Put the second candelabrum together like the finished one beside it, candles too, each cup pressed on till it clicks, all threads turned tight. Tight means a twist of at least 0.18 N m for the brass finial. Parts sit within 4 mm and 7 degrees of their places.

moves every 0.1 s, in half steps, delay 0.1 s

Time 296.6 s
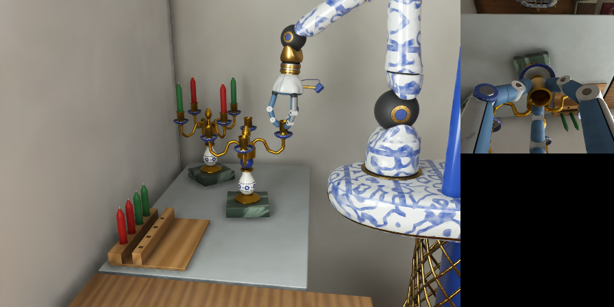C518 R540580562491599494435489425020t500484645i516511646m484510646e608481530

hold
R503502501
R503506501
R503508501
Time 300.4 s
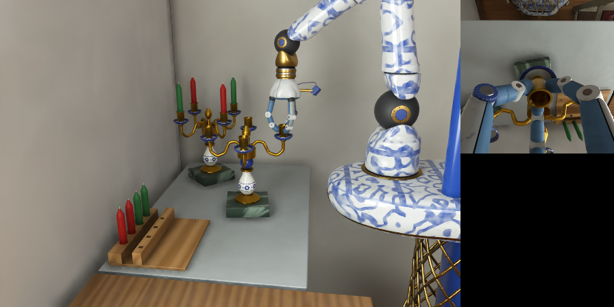C518 R539584562497600493434493425020t500485644i515512645m483510646e602481531

R509510499502500511500t500501500i499500500m501500500
Rt500499500i500501500m499500500
R503498498t500499500i500501500m499501500
R499478498500500496500t500499499i501500499m500500499
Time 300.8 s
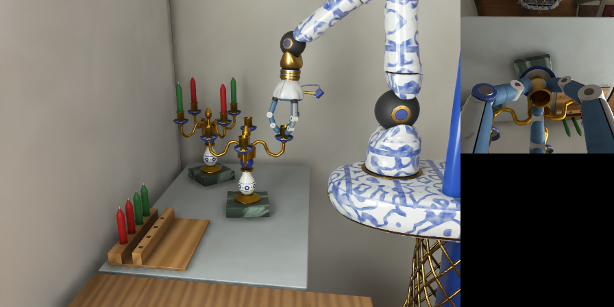C518 R540585562492599494435490425025t500482645i517513646m480512647e606481530

R496452500498500492500t500498499i502501499m500500499
R486440496498500492500t500492500i507503500m495503499
R471444489499502494500t500490501i508502501
R441460474499508498500t500492502i506501501m495502501
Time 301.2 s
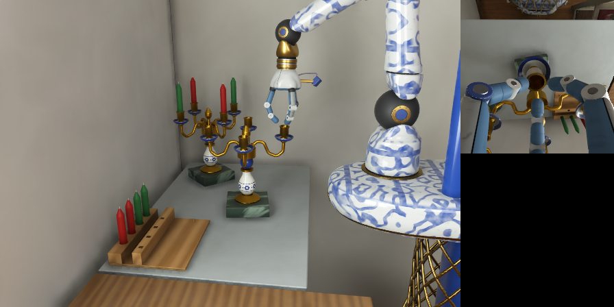C518 R538574561497600493434493425036t500475645i522515646m477514646e606481530

R412476461499516503500
R391492452500524504500
R385502449499532505500
R382510448498534508500
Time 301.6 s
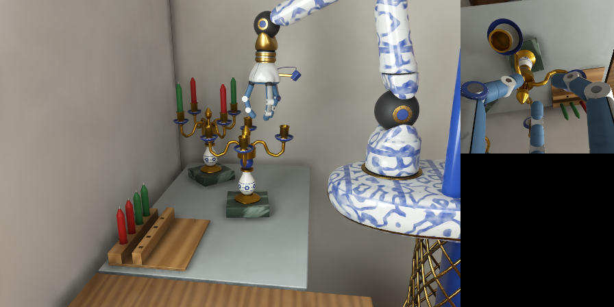C518 R517572552494600494423492437042t500471646i525515646m474514647e593482530

R381518447499536510500
R382522448499536510500e417526481
R382526448496536509500e415532478
R383530450494536510500e417538477
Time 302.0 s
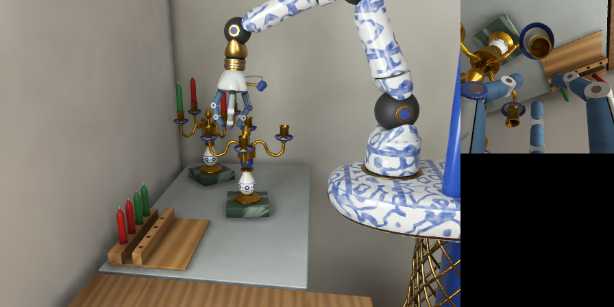C518 R492576541488599495410487459042t500471647i525515646m474514647e575488526

R383532450494536510500
R384534452495536512500
R386538451495536512500
R388542452494536510500
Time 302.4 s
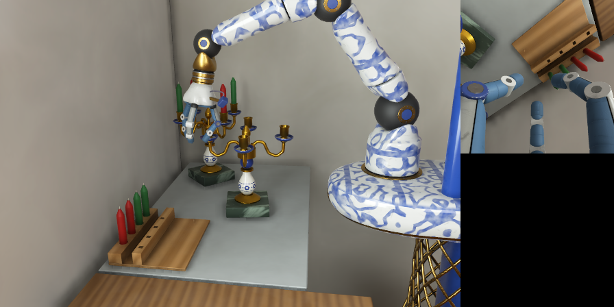C518 R468583531481598496403480483042t500471647i525515646m474514647e558499521

R388546454493536511500
R388552454493536511500
R390556455493534511500
R396562457493530511500
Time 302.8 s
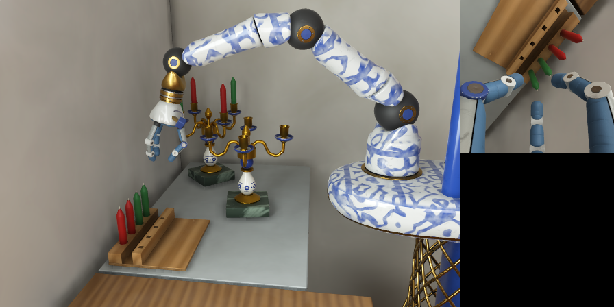C518 R445593521474597498404475509042t500471647i525515646m474514647e541517516

R403568461494524510500
R431566473495516507500
R459556485
R481532495
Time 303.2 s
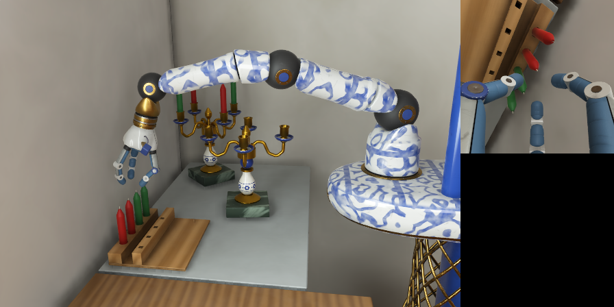C518 R430606515470596498407472521042t500471647i525515646m474514647e530538515

hold
R498502501
hold
R499502498t500502500i498498500m503499500
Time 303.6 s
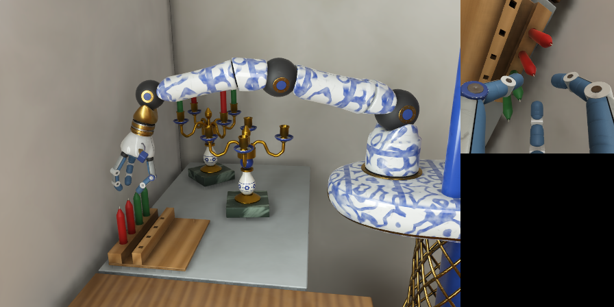C518 R429608514470595498407471521042t500471647i525515646m474514647e530540515

R497522495500502500500t500503499i497498499m504498498
R495544491t500508498i491494497m510494496
R496560493t500502499i498499499m503498499
R498564497t500506498i493496497m508496497
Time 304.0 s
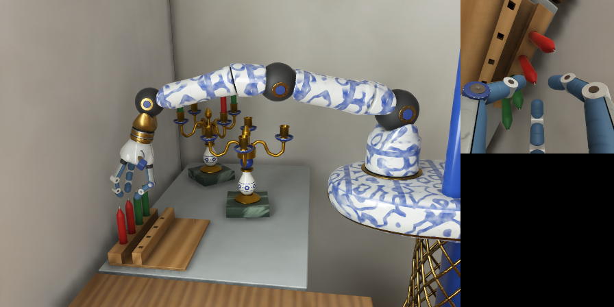C518 R429616513470595498407471522028t500477645i519511645m481510644e528544515

R500554500t500497501i504502502m496503502
R500536500
R501518502
Rt500498501
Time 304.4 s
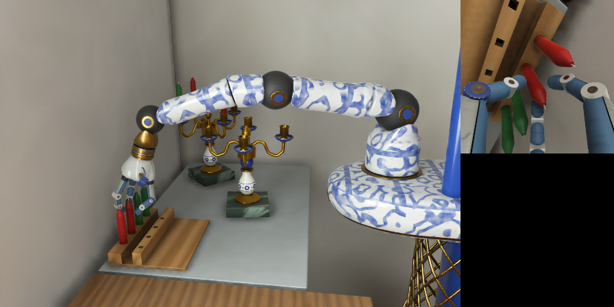C518 R429624513470595498407471522035t500474646i522513646m478513646e527548515

hold
hold
Rt500505500i496498500m503498500
hold
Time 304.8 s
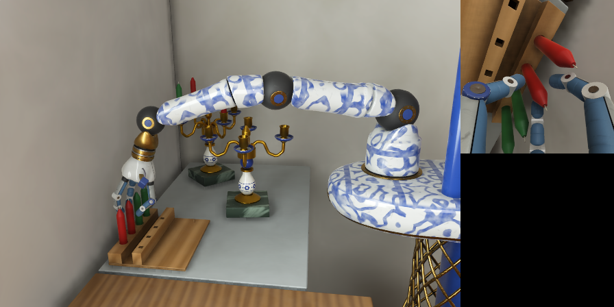C518 R429624513470595498407471522035t500475647i522513647m478513646e527548515

Rt500505500i496498500m504498500
Rt500505500i496497500m504498500
Rt500505500i496497500m504498500
Rt500505500i496497500m504498500
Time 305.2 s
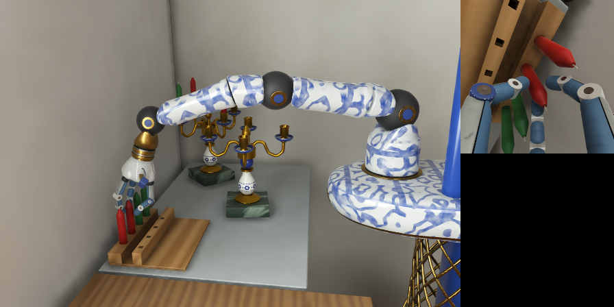C518 R429624513470595498407471522023t500482647i517510647m483510646e527548515

Rt500505500i495498500m504497500
Rt500505500i495498500m504497500
Rt500503499i495498498m504497498
Rt500508495i489493493m511493493
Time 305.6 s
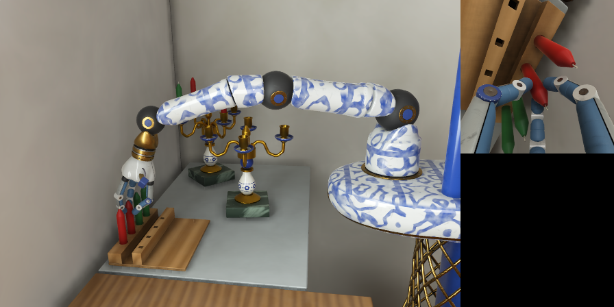C518 R429624513470595498407471522018t500485647i515509648m484510647e527548515

Rt500513492i482489488m518489488
Rt500514492i482489488m519490488
R500488500i483490489m518490489
R500470500
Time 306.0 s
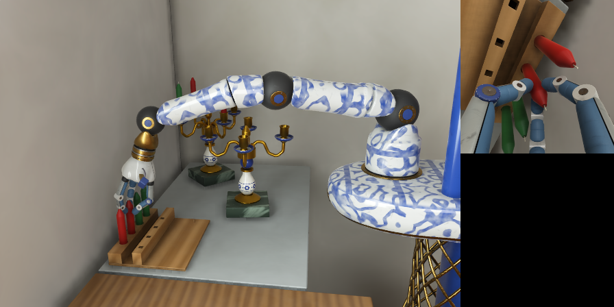C518 R429624513470595498407471522015t500485646i514507646m486509646e528547515

R503452501
R508446502
R524438509500496500500
R552430521502492499500
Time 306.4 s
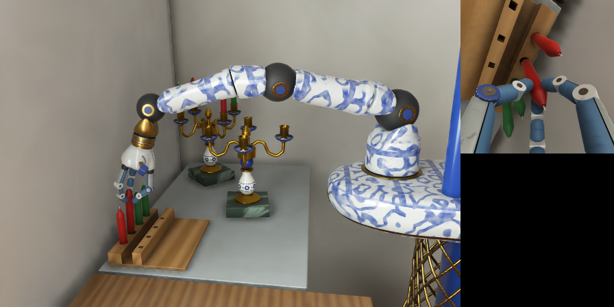C518 R430613514469595498407471521015t500485646i514507646m485509646e530538514

R577420534501484497500
R590420543502476496500e566380515
R592422551501470495500e568394525
R591424556501468495500
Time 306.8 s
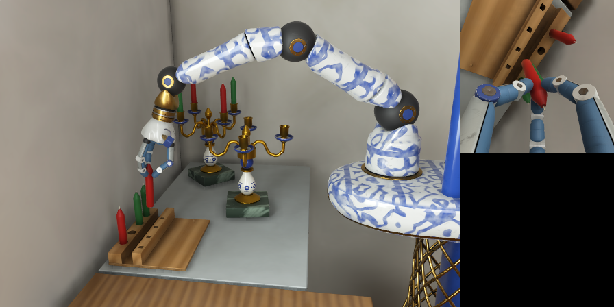C518 R448597522471596494404472506015t500485646i514507646m486509646e543513517

R589424561501468495500
R589426566501468495500i483492490
R588428567501466495500
R585430571501466495500
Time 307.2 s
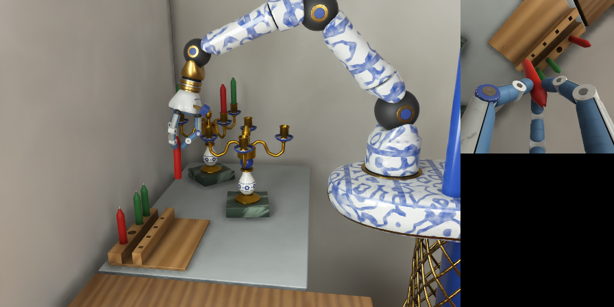C518 R466582535475596489405474484015t500485646i514507646m485509646e558498526

R583430574501468495500
R583432579501468497500
R580436581499466498500
R580438585498466497500
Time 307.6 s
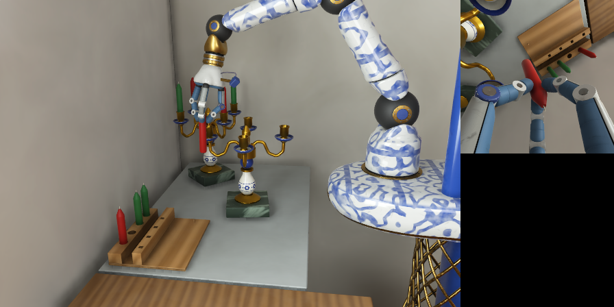C518 R484568550480597484411475462015t500485646i514507646m485509646e571490533

R577440589499468498500
R575442593499468498500
R573446597499466498500
R570452600497466499500
